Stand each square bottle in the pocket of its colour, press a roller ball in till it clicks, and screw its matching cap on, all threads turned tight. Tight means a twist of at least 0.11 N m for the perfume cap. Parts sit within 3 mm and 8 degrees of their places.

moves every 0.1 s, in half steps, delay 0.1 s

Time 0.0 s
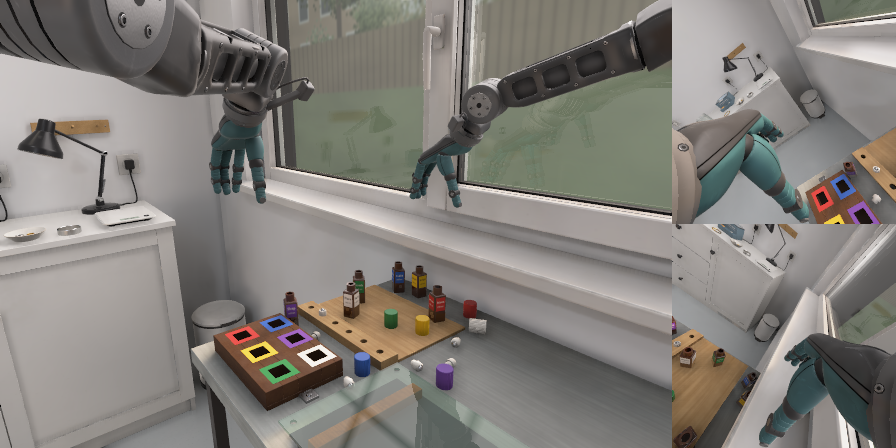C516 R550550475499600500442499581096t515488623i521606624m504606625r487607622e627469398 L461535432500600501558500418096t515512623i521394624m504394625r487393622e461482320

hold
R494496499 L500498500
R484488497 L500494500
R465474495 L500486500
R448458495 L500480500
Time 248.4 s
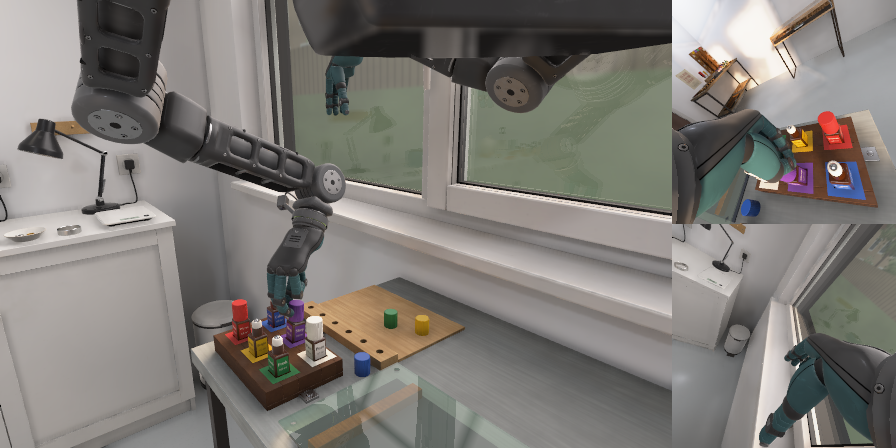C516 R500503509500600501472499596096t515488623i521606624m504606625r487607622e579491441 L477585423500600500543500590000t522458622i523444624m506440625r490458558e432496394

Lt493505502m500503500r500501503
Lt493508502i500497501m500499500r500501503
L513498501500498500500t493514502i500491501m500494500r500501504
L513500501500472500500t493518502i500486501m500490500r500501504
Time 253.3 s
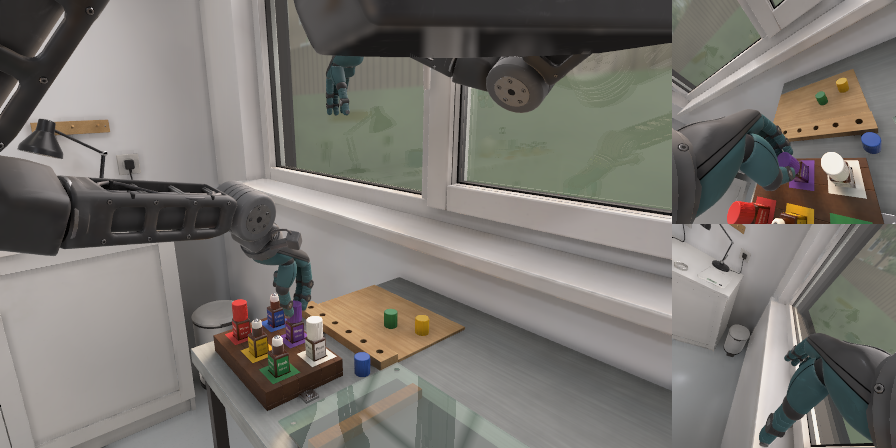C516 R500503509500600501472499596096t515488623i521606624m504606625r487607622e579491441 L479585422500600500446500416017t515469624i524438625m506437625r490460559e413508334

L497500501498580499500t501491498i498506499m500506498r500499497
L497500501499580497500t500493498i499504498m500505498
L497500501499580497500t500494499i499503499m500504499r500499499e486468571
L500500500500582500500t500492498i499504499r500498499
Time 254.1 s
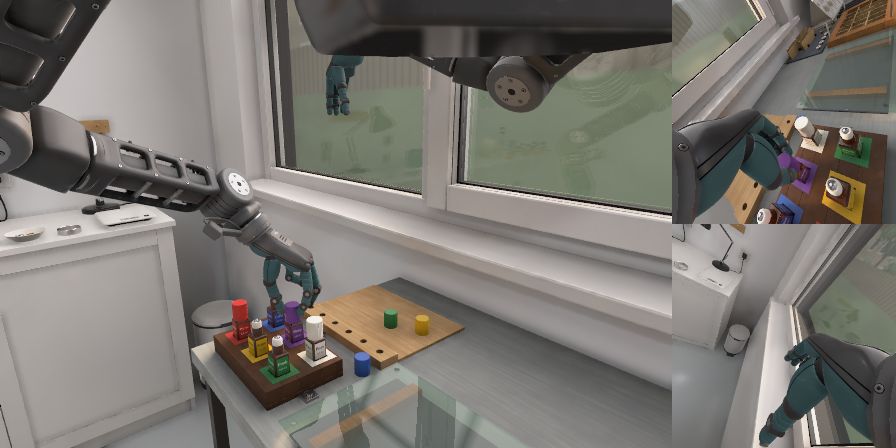C516 R500503509500600501472499596096t515488623i521606624m504606625r487607622e579491441 L479585422500600500404500526018t516470624i524438626m506437625r490458556e412501364

L502500501500616500500t500479493i498511496r500499499e551502592
L500500500499616502500t500481494m499510496
L499500502499616502500t500482494i499509497m500509496
L501500503499616502500t499484495m501508497e556484577
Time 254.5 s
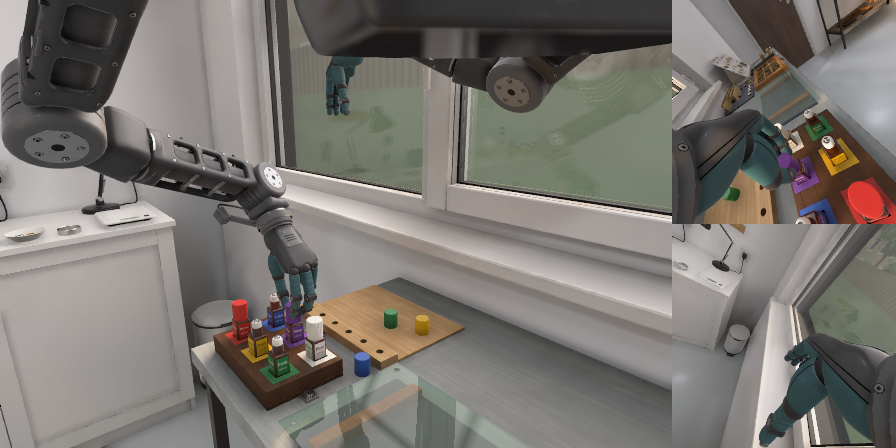C516 R500503509500600501472499596096t515488623i521606624m504606625r487607622e579491441 L479585423501600500453500588017t516470624i524438625m505438625r490457556e423501381

L501500503501616503500t499485495i499508497m501507497
L501500503501614503500t499486496i498507498e544478559
L502500501500594500500t499487496i498506498m500506497
L499500502500568500500t500485496i499507498m499507497
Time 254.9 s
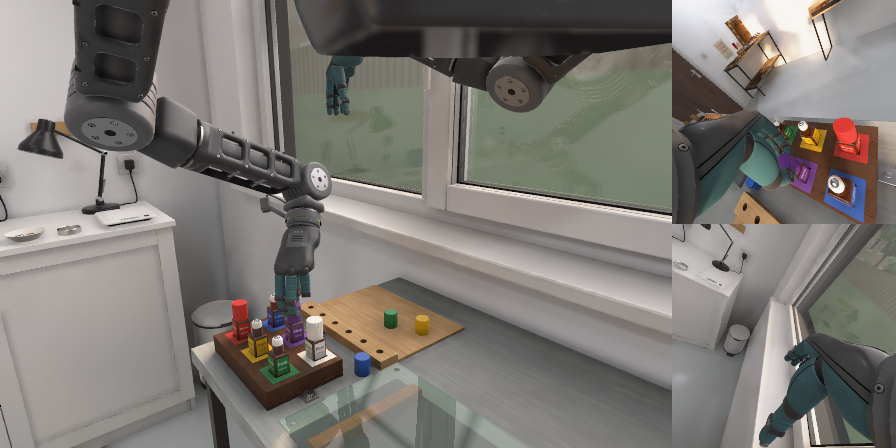C516 R501503509500600501472499596096t515488623i521606624m504606625r487607622e579491441 L479585423501600500528500596018t516471624i524438625m507437625r490457555e432497392

L500500500500536500500t500484495
Lt500482494i499509497m500509497
hold
Lt499482494i498510497
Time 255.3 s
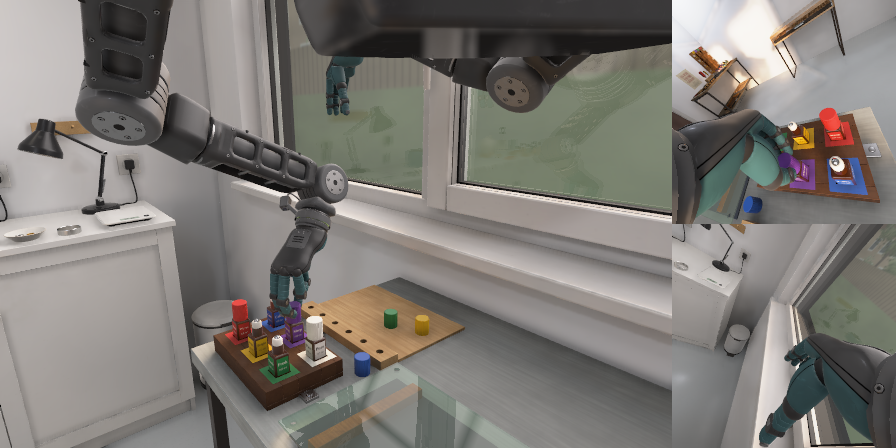C516 R501503509500600501472499596096t515488623i521606624m504606625r487607622e579491441 L479586423501600500543500590018t517470624i524438625m507437626r490457555e433496394

L500500500500502500500
L500500500500518500500t498483495
L500500500502536501500
L500500500502542501500t498485495i498509497m499508496
L500500500500540500500t498486496i498508498m500507497
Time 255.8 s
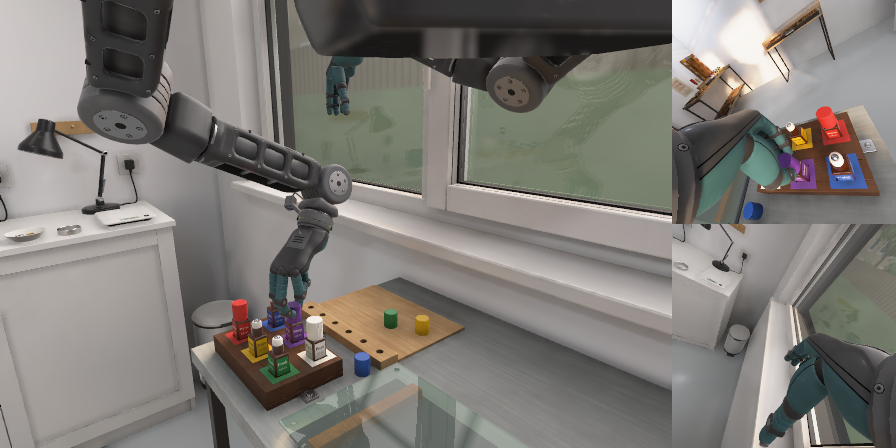C516 R501503509500600501472499596096t515488623i521606624m504606625r487607622e579491441 L479586423501600500557499582018t517470624i524438626m507438625r490457555e434495395

L499500502500528500500t497486496
Lt496484495i499509497
Lt495484495
Lt495485496
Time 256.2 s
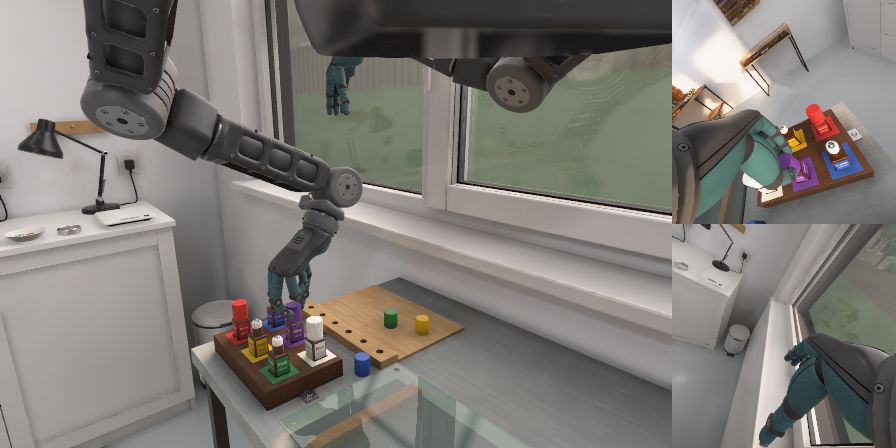C516 R501503509500600501472499596096t515488623i521606624m504606625r487607622e579491441 L479586423501600500569499572018t518470624i524438626m506438625r490457555e434495396

Lt496488497i499507498m500505498
Lt498495499i499503499m500502499
L501498503500498500500t500501500i500499500m500499500
L501498503499480502500t500503500i500497500m500497500
L499500502499456502500t500505500i500495500m500495500
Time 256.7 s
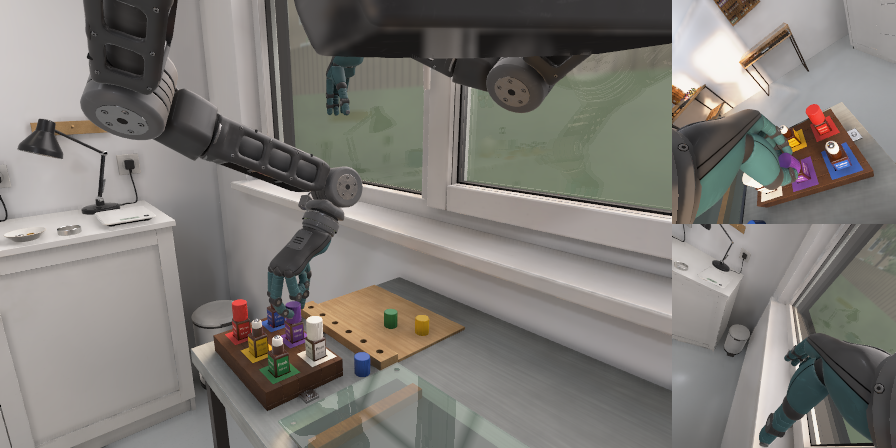C516 R501503509500600501472499596096t515488623i521606624m504606625r487607622e579491441 L479585423500600500567499574021t518472625i524436626m506437625r490457555e434495396

L500500500500432500500t498507500i500492500m500491500r500502504e489508484
L498500499501418498500t498504500i500494500m500494500r500501505
L498500499500412500500t498501500i500497500r500501505
L498500499498412499500t498499500r500501506
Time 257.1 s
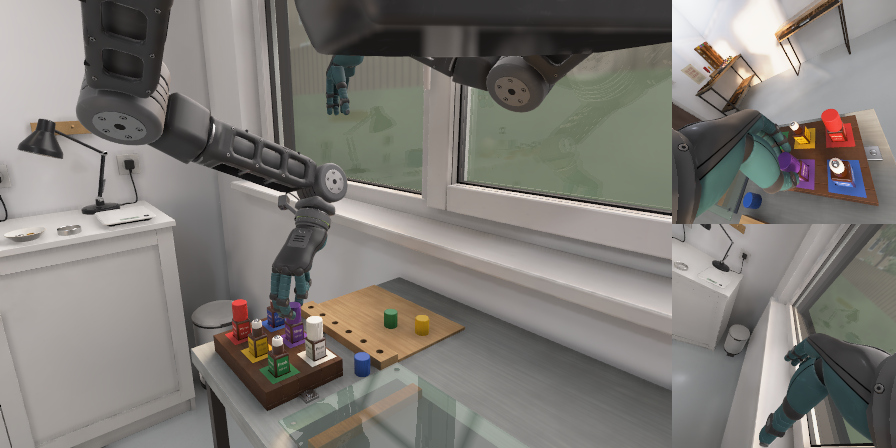C516 R501503509500600501472499596096t515488623i521606624m504606625r487607622e579491441 L479585423500600501532499595034t517478625i524429626m506429625r490458559e432497393

L498500499500424500500
L498500499500440500500r500501504
L500500500501466498500
hold
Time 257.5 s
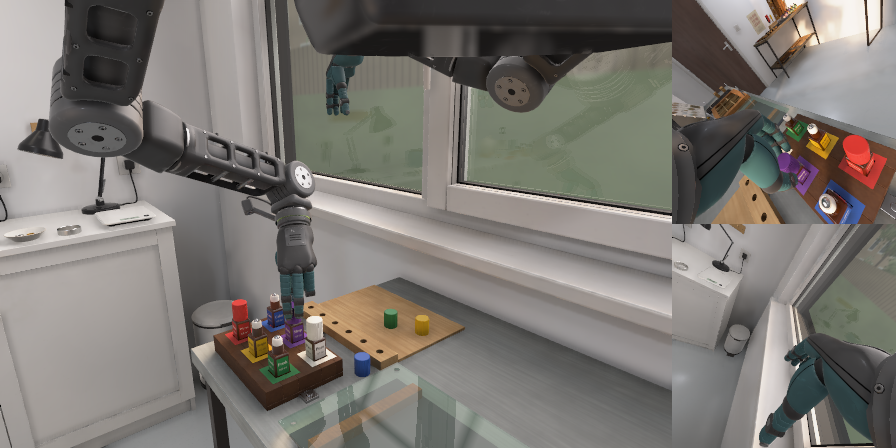C516 R500503509500600501472499596096t515488623i521606624m504606625r487607622e580491441 L478585423500600500474500597033t515477625i524429626m506429625r490459565e426500385

hold
hold
hold
L503500499500500500500t500494500i500506500m500505500
hold
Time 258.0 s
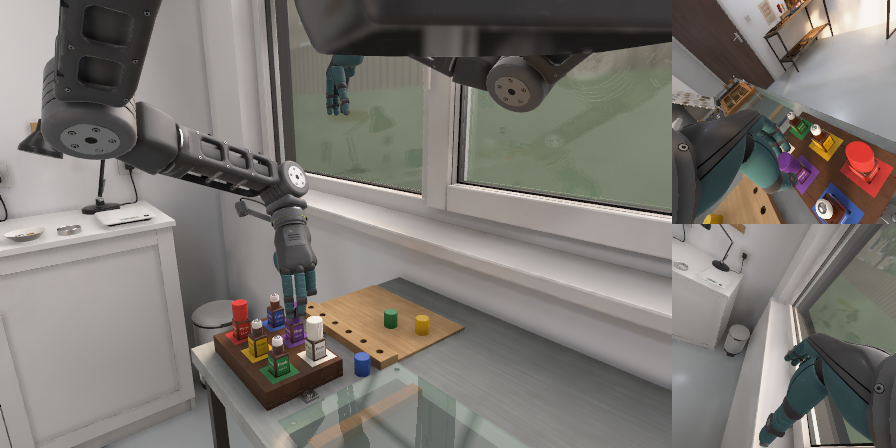C516 R501503509500600501472499596096t515488623i521606624m504606625r487607622e579491441 L479585423500600500472500596031t515476625i524430626m506430625r490459565e426500385

L502502501t500494500i500506500m500505500
L502502501500502500500t500496500i500505500m500505500
L500500500500520500500t501485496i499508498m500507498
L500500500500546500500t504466485i497517493m499515493r500500497e517490527
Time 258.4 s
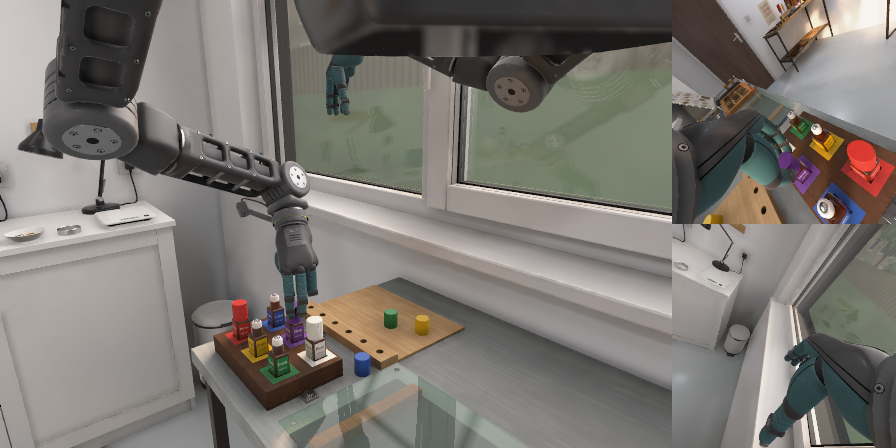C516 R500503509500600501472499596096t515488623i521606624m504606625r487607622e579491441 L479586423501600500474500597021t515471625i524435626m506435626r490459565e426500385

L502500501500574500500t506456476i497523490m499519489
L500500500500588500500t504463482i497520492m499515492r500500497
L501500498499580502500t501464483i496522492m500516493r500500497
L498498499501558503500t497467484i495521492m500514493
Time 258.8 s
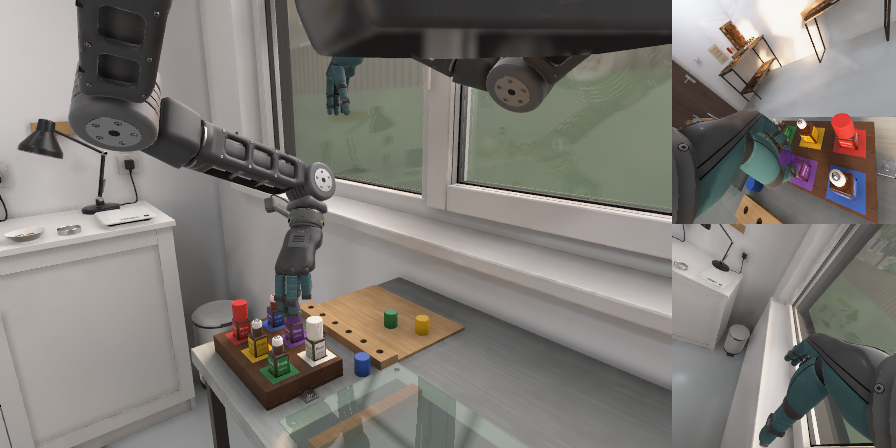C516 R501503509500600501472499596096t515488623i521606624m504606625r487607622e579491441 L479586423501600500525500597015t522467624i525435625m505439624r490459562e431498391

L496498500502532501500t493471487i498519494m501511495r500500497
Lt490477491i499516495m501507497r500499497
Lt488483493i499513496m501504498
Lt486488495i498510497m501502499r500499497
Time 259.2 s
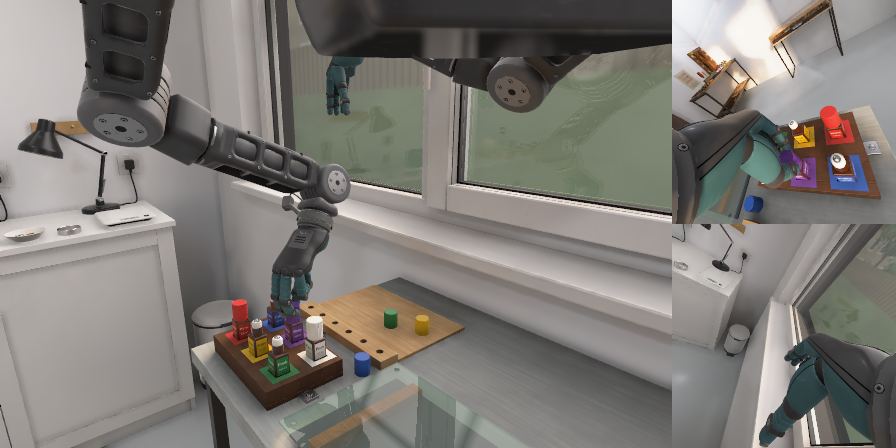C516 R501503509500600501472499596096t515488623i521606624m504606625r487607622e579491441 L480586423501600500544499590016t523467624i524434626m505439624r490458558e433497394

Lt491492497i499507498m501501499r500500499
L497500501499498502500t499496500i500502500m500501500
L499498502t504500500i500499500m499500500r500500502
L499486502500500500500t504501500i500496500m500498500
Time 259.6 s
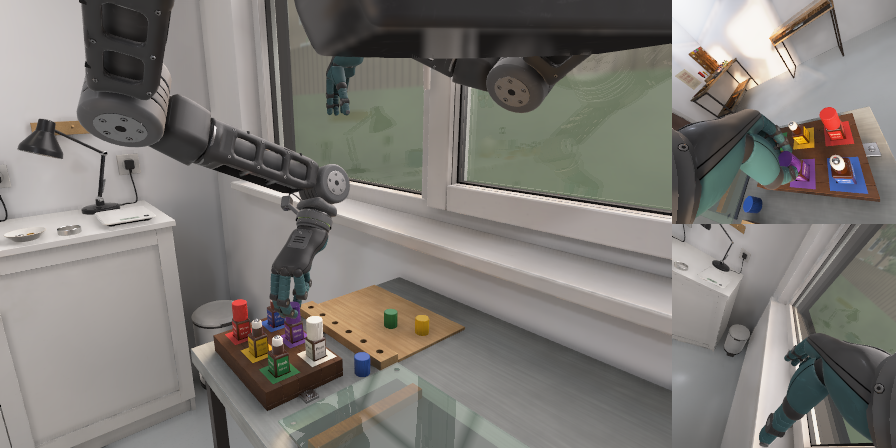C516 R501503509500600501472499596096t515488623i521606624m504606625r487607622e579491441 L479586423500600500543500590019t520469624i524434626m506438625r490458557e433497394

L500474500500498500500t503503500i500495500m500496500r500500501
L503470497500478500500t497511500i500490500m501489500r500501504e484488497
L508476497500454500500t494509500i500495500r500501505e480494487
L510482493500430500500t494506500i499498500m501494501r500501505e474504475
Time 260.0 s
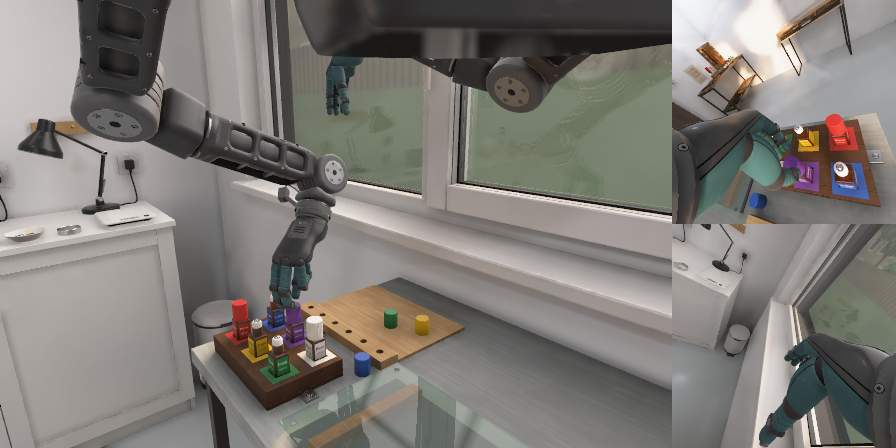C516 R501503509500600501472499596096t515488623i521606624m504606625r487607622e579491441 L480580423500600500529500596036t520478624i524425626m506428625r490459561e430495393

L513486490500416500500t496502500r500501504e468510464
L516488489500408500500t497500500i500502499e463512455
L518490488501408498500t498500500r500500502e457510448
L522492485501406498500
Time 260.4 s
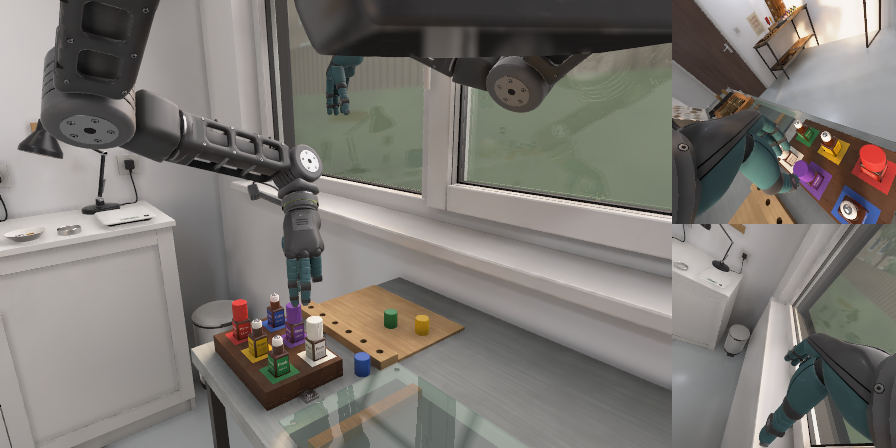C516 R501503509500600501472499596096t515488623i521606624m504606625r487607622e579491441 L482578421500600500475499597037t516479624i524427625m506427626r490460565e425497387

L524492484500406500500
L527494483498406499500
L529496484501406498500
L530498482501406498500e459498425
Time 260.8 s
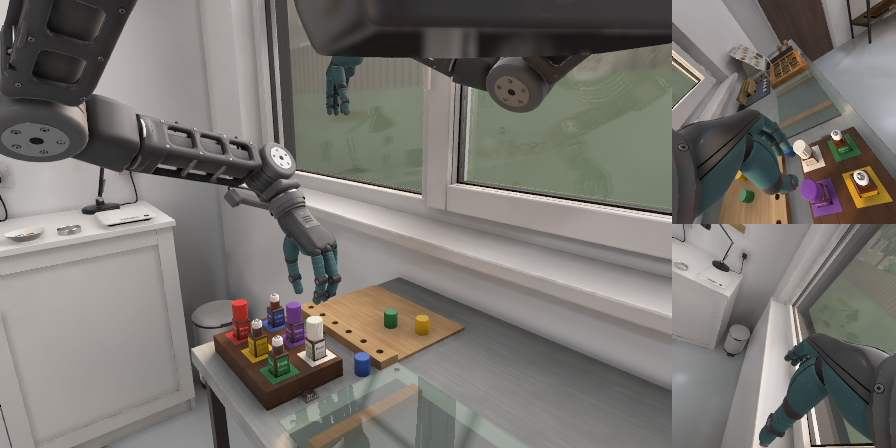C516 R501503509500600501472499596096t515488623i521606624m504606625r487607622e579491441 L488576417500600500416500554037t515479624i524428625m506427626r490460566e414499371

L530500481500406500500e463494429
L530502481500406500500
L532504481501406498500e485512426
L532506481501408498500e499528419
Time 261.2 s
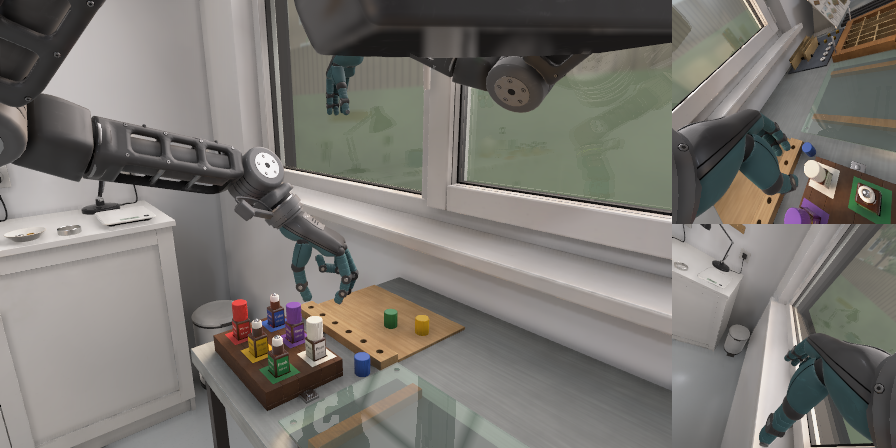C516 R501503509500600501472499596096t515488623i521606624m504606625r487607622e579491441 L494576414500600500400500498037t515479624i524428625m506427626r490460566e409498360

L532510481500412500500e514540419
L531512483500414500500e528550421
L530512487502414501500e546560415
L528516486502412501500e568570410
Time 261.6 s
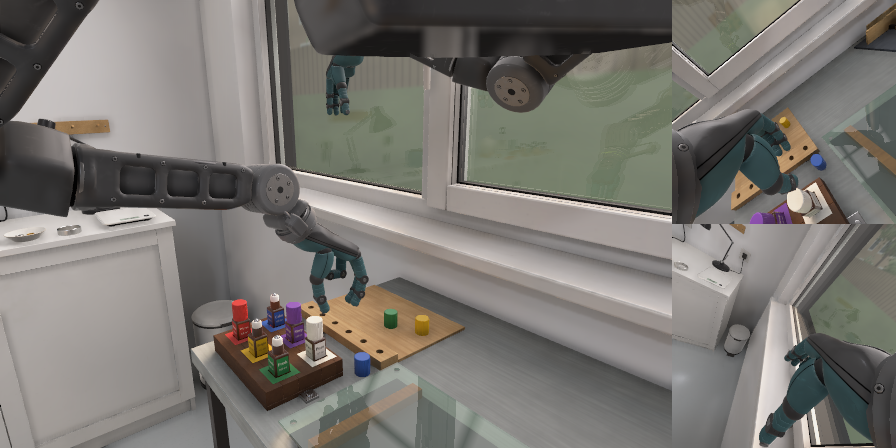C516 R500503509500600500472499596096t515488623i521606624m504606625r487607622e579491441 L501578410501600499425500434037t515479624i524428625m506427626r490460566e413509340

L525518487502408501500
L523524488501406503500
L522526490501408503500
L519532491499420502500
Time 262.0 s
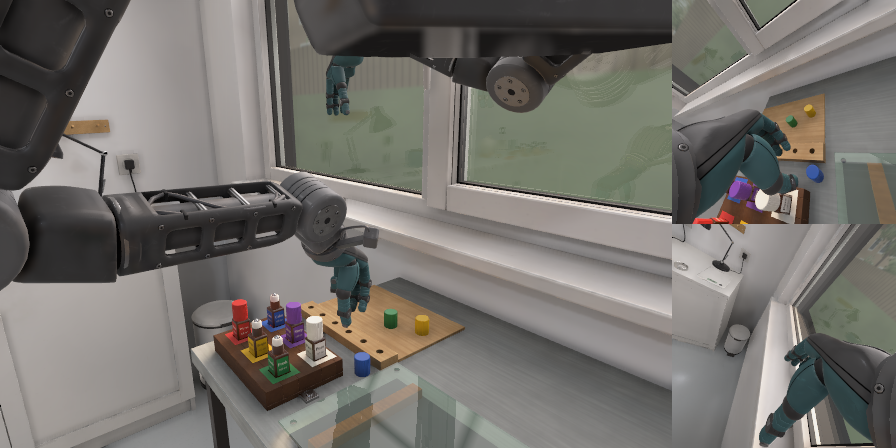C516 R501503509500600500472500596096t515488623i521606624m504606625r487607622e579491441 L505582408501600500472500404037t515479624i524428625m506427626r490460566e427520326

L517542490499438502500
L512542492500462504500
L507536494
L501522498
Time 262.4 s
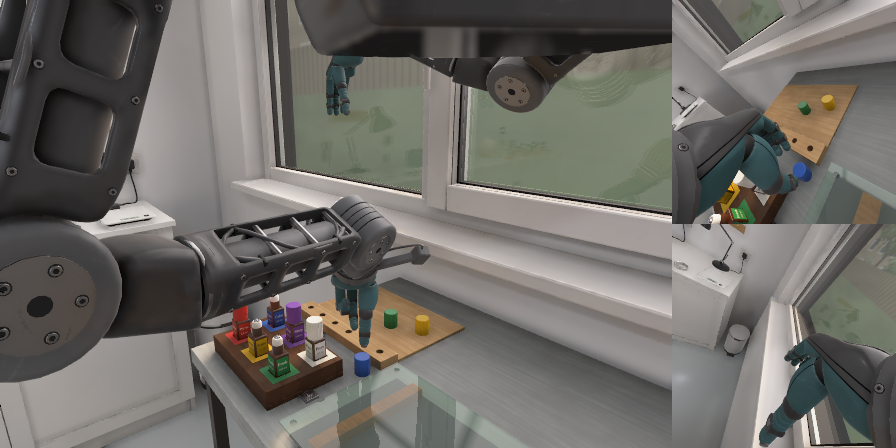C516 R501503509500600501472499596096t515488623i521606624m504606625r487607622e579491441 L508590406500600500510500400037t515479624i524428625m506427626r490460566e448528315

L499510502500500500500
hold
hold
hold
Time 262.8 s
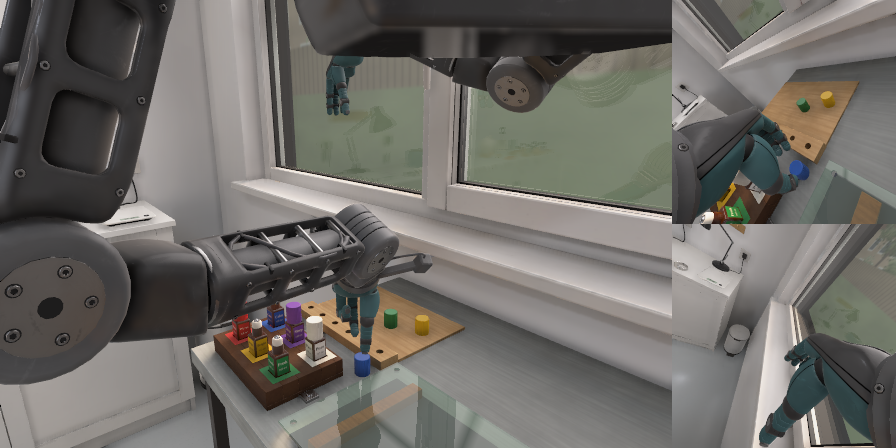C516 R501503509500600501472499596096t515488623i521606624m504606625r487607622e579491441 L508591406500600500510500400037t515479624i524428625m506427626r490460566e449528315

L498500499t500499500m500502500
L500510500t500494499i499502500m500504499
L501522503t502477494i498510498m499511496r500500498e500502509
L503538503t500491499i499503500m500505499r500500499e504504511
L503546503t502478493i499511498m500511497r500500498e507504510
L503542499501500498500t499513503i501496501m500494502r500500501
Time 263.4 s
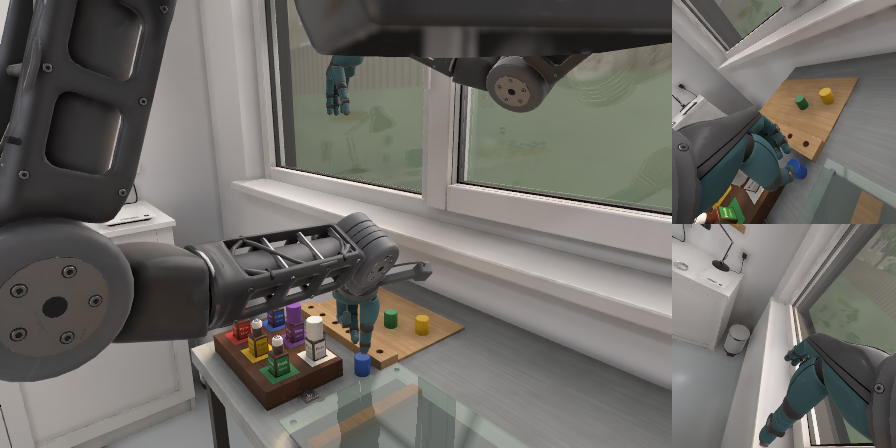C516 R501503509500600501472499596096t515488623i521606624m504606625r487607622e579491441 L508597407500600500510500400016t516465622i523433624m506435623r490460565e450528317

L500528500
L498528495t499519505i501492502
Lt499520505i500497501r500500501
Lt500521505
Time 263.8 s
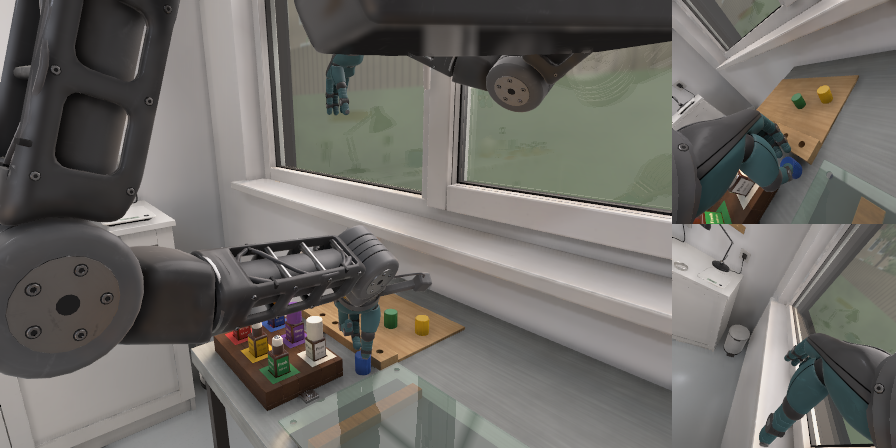C516 R500503509500600501472499596096t515488623i521606624m504606625r487607622e580491441 L509598409502600501510501400020t515465621i524430625m506430625r490460566e450529317

Lt500523505
Lt501511502
L498500504t501500500
Lt501495499i501499500
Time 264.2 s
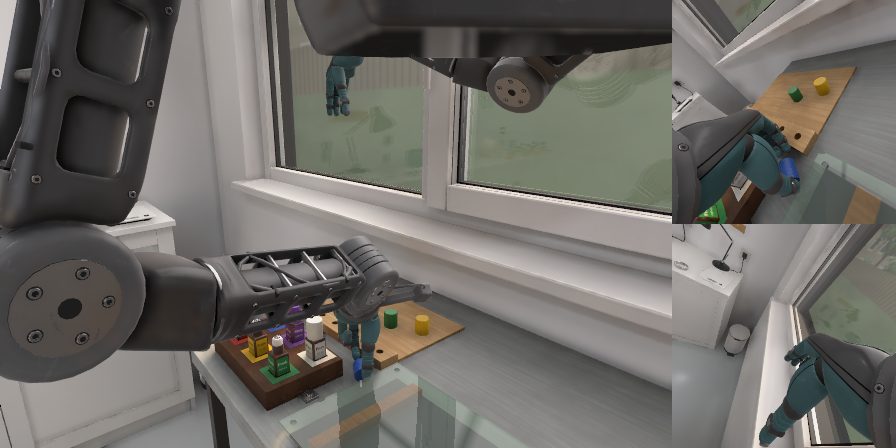C516 R500503509500600501472499596096t515488623i521606624m504606625r487607622e579491441 L509602407501600500510500400043t515487626i523431625m506429625r490460566e450529317

Lt500491499
Lt500493499
Lt500495499
hold
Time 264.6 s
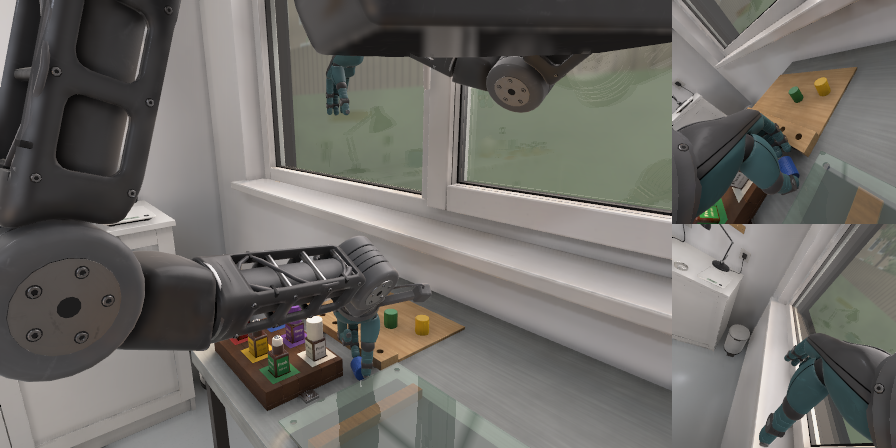C516 R501503509500600501472499596096t515488623i521606624m504606625r487607622e579491441 L509602407501600501510500400035t515480625i524430625m506429625r490460566e450529317

hold
hold
hold
hold
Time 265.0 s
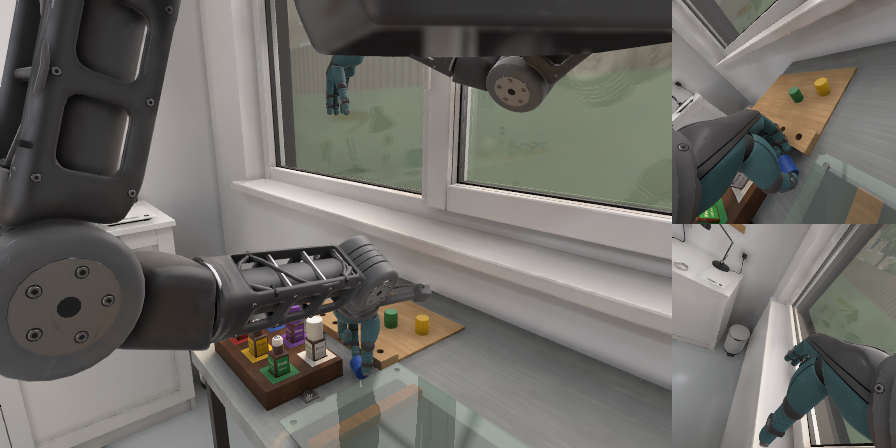C516 R501503509500600501472499596096t515488623i521606624m504606625r487607622e579491441 L509602407501600501510500400033t516477624i524430625m506429625r490460566e450529317

hold
hold
Lt499496500i500505500m500504500
L500500500500498500500
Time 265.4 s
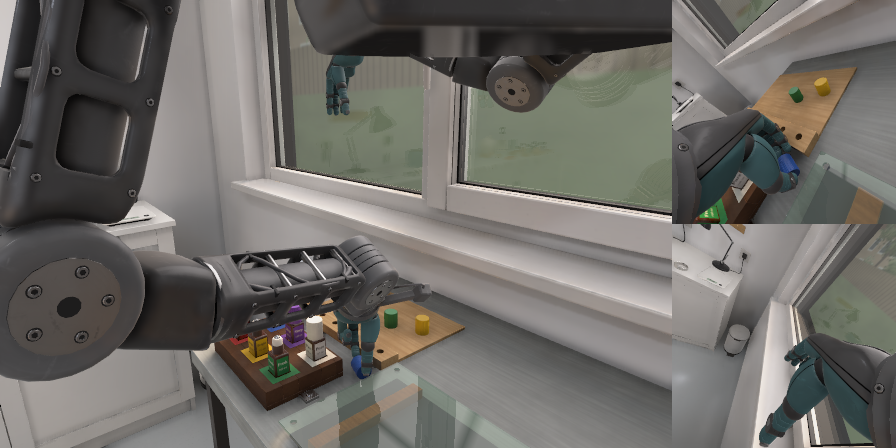C516 R501503509500600501472499596096t515488623i521606624m504606625r487607622e579491441 L509602407501600501510500400033t516477624i524430625m506429625r490460566e450529317

Li500505500m500504500
L500500500500500500500t500499500i499500500m501500500
Lt502480494i498509497m500509496r500500498
Lt505461483i497518493m499518492r500500497
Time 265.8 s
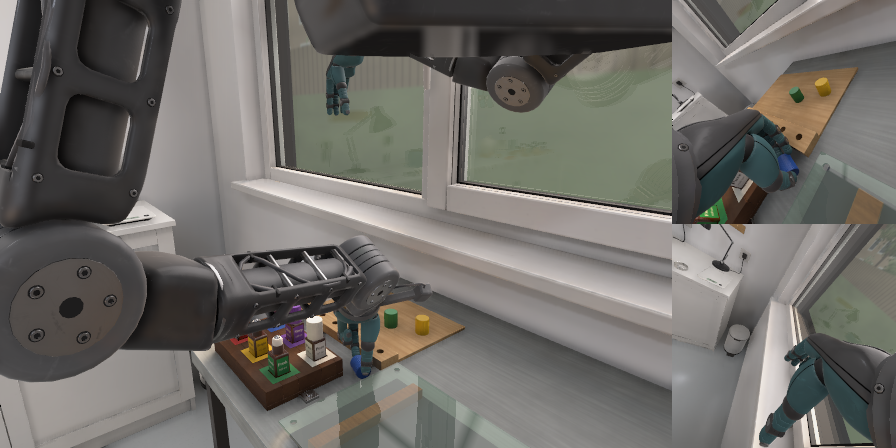C516 R501503509500600501472499596096t515488623i521606624m504606625r487607622e579491441 L509602407501600501510500401027t515475624i524434625m506432625r490460566e450529317

L500490500t507451472i497524489m499526487
L500476500500498500500t504471484i498515494m500515493r500500497
L494456504500492500500t502481491i499507498m502512497r500500497
L487438510500482500500i499506498
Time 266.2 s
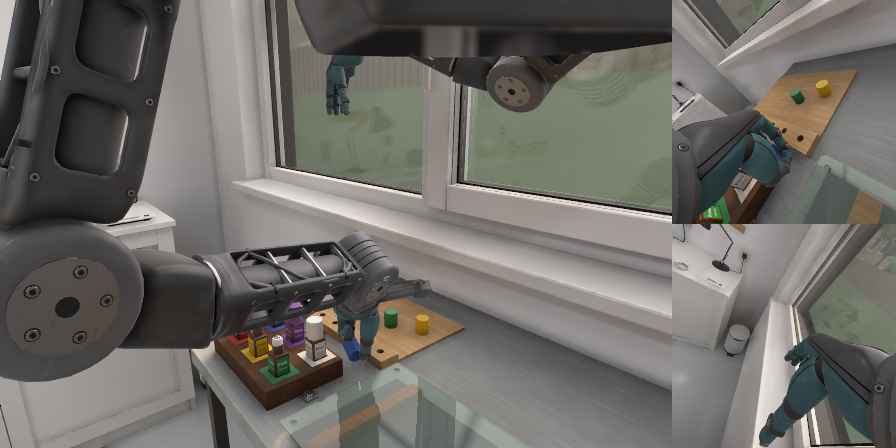C516 R501503509500600501472499596096t515488623i521606624m504606625r487607622e579491441 L508599407501600501511500401000t516455619i522450620m503441621r490460562e450528316

L473424521499468502500i499506499r500500497
L459420534499456502500t502485494i500500501m500512497e527510503
L443424545500450500500t501491496i501497502m500508498r500499497
L428430554500446500500t501495498i501496502m500506499r500499497
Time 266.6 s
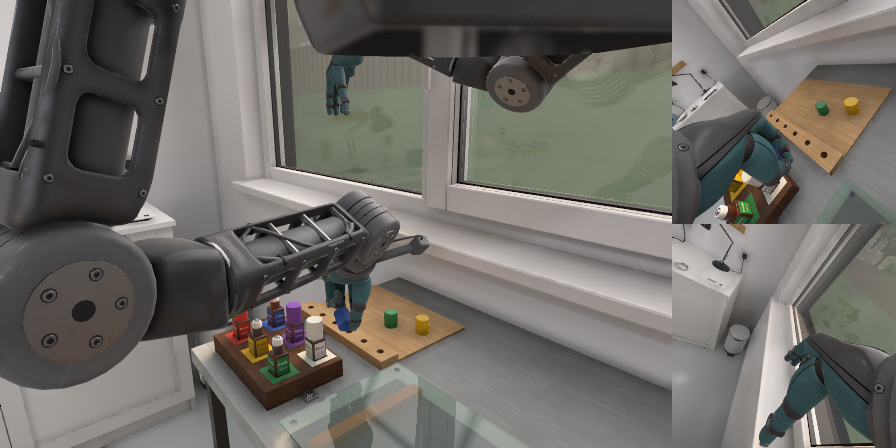C516 R501503509500600501472499596096t515488623i521606624m504606625r487607622e579491441 L502583412501600500535500406000t516457621i522453620m506441623r490460559e455530316

L421440559500446500500t500498499i501494502m500505499
L417452564499446502500t500502501i501493503m500503500r500499498
L415466565499444502500t499503501i501493503m501502500e518514569
L415480563499442502500t499504501i501495502m501500500r500499500e499510582
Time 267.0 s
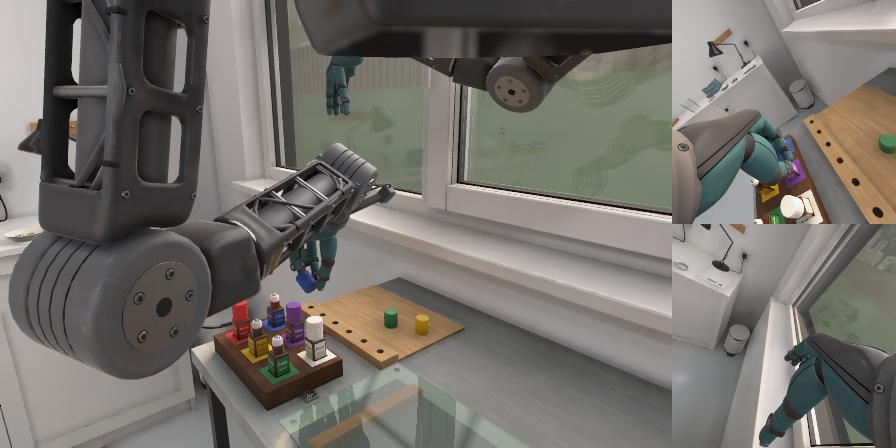C516 R501503509500600501472499596096t515488623i521606624m504606625r487607622e579491441 L486572425501600500568500427001t516460622i523447623m506441624r490458556e462533326

L423496556499446502500t500502501i500499501m500500501r500500501e486504581
L439510545500452500500i500498501r500500503e494502567
L458524530502468501500t500506501i501493501m500497501r500502508
L477532518t500506501i501493501r500502508
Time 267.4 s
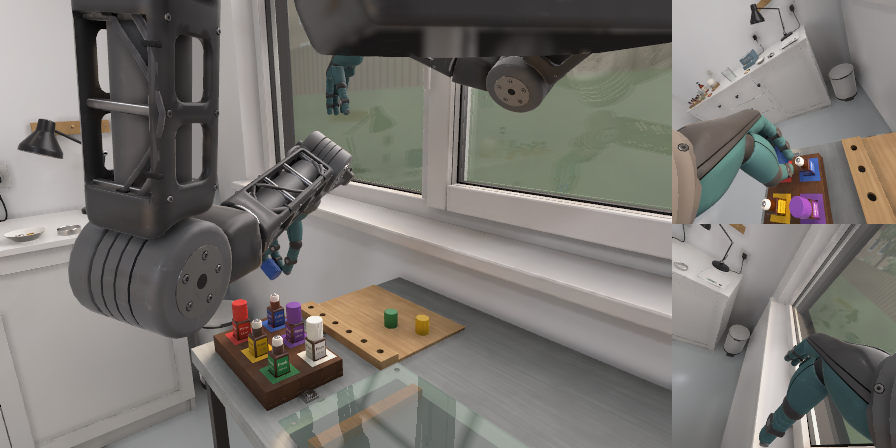C516 R500503509500600501472499596096t515488623i521606624m504606625r487607622e579491441 L471572436501600500590499456005t515463623i523444624m506441625r490458558e461534339

L490528507499496502500r500501507e494498508
L497520501e486498507
L500510500500500500500m500499500
hold
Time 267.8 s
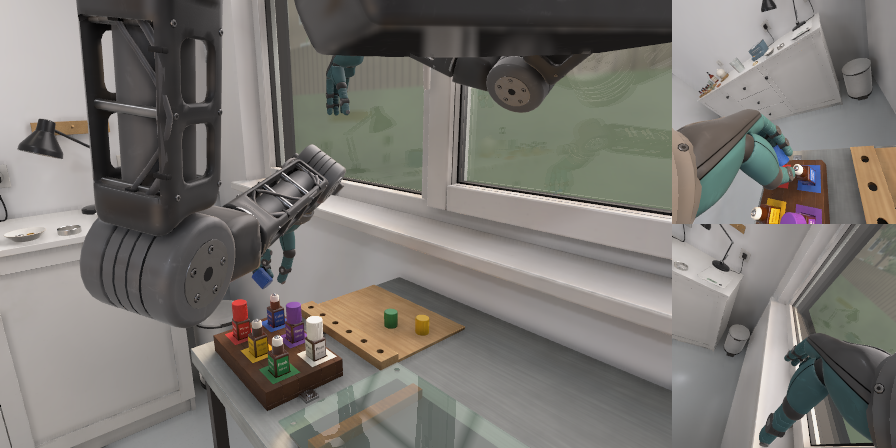C516 R501503509500600501472499596096t515488623i521606624m504606625r487607622e579491441 L469577437500600500591500459015t515468624i524438625m506438625r490460566e460533341

hold
hold
hold
Lt500496500i500504500m500505500
